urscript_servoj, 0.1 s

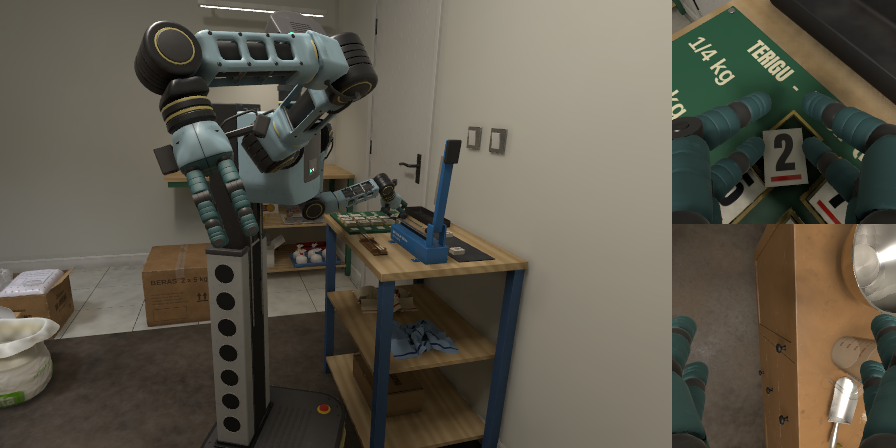R joints 126 25 72 101 -99 -94 -67, 165 -655 320, 40 -14 -91, 38 -88 30, 112, tips 19 -66 131, 19 66 131, -19 66 131, -19 -66 131. L joints -14 16 38 109 -12 -70 134, 339 644 49, 23 73 -65, 95 -31 0, 19, tips 19 19 130, 19 -16 129, -19 -21 131, -19 21 131. Torso joints 718. Base. Camera 369 -1118 468, -16 95 -27, 99 17 2
servoj([2.2050, 0.4427, 1.2484, 1.7682, -1.7255, -1.6452, -1.1645]) # right
rq_move(0) # right
set_thumb([0.019, -0.066, 0.131]) # right
set_index([0.019, 0.066, 0.131]) # right
set_middle([-0.019, 0.066, 0.131]) # right
set_ring([-0.019, -0.066, 0.131]) # right
servoj([-0.2380, 0.2845, 0.6601, 1.9031, -0.2056, -1.2150, 2.3465]) # left
rq_move(212) # left
set_thumb([0.019, 0.019, 0.130]) # left
set_index([0.019, -0.016, 0.129]) # left
set_middle([-0.019, -0.021, 0.131]) # left
set_ring([-0.019, 0.021, 0.131]) # left
set_torso([0.718])
set_base([0.000, 0.000, 0.0000])

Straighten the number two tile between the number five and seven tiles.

servoj([-0.2332, 0.2837, 0.6642, 1.9195, -0.2097, -1.2310, 2.3477]) # left
rq_move(245) # left
set_thumb([0.019, 0.016, 0.129]) # left
set_index([0.019, -0.013, 0.128]) # left
set_middle([-0.019, -0.013, 0.128]) # left
set_ring([-0.019, 0.013, 0.128]) # left
set_base([0.000, 0.000, -0.0001])
